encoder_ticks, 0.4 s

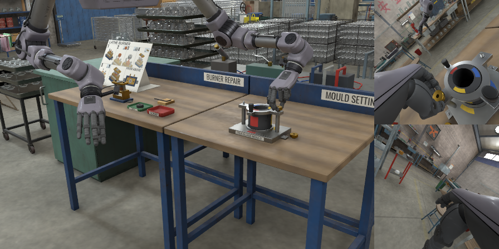R joints -42 12 130 150 45 -130, 282 -264 142, 27 -14 -95, 87 -40 30, 96, tips 15 -12 123, 26 105 124, 5 106 125, -16 106 122, -40 102 103. L joints 7 36 82 72 -93 -94, 396 415 124, 1 1 -100, 1 100 1, 21, tips 15 -28 124, 22 -65 125, 5 -64 125, -12 -43 56, -28 -40 51. Torso joints 627. Base. Camera 1282 -689 552, -75 57 -33, 61 79 -4
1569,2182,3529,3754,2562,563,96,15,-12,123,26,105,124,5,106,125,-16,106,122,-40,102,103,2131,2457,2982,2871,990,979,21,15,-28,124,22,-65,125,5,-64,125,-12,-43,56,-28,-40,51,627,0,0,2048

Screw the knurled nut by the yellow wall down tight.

1569,2184,3529,3755,2563,564,96,15,-12,123,26,105,124,5,106,125,-16,106,122,-40,102,103,2249,2370,2869,2715,770,693,6,17,-54,115,21,-54,122,5,-52,120,-12,-43,56,-28,-40,51,628,0,0,2048
